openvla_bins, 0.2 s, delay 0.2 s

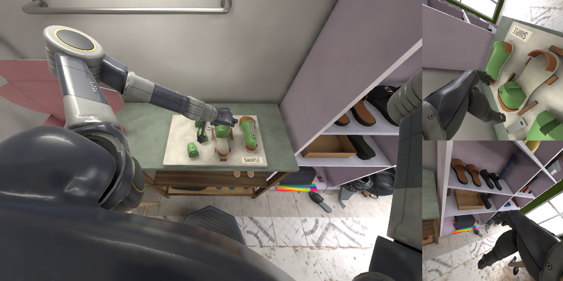R 505 185 262, 0 45 89, 72 -62 31, 96, tips 15 -12 123, 21 106 124, 4 106 125, -13 107 122, -28 104 102. L 54 -81 683, 0 4 100, -100 -4 1, 82, tips 15 2 124, 23 -95 126, 7 -95 125, -10 -39 65, -21 -39 59. Base. Head 23 57. Camera 648, 0 -54 -84

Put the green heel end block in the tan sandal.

128 128 128 128 128 128 255 128 128 128 128 128 128 128 128 128 128 128 128 128 128 128 121 128 118 126 104 89 175 128 122 128 128 131 128 128 130 128 128 128 128 128 128 128 128 128 128 128 128
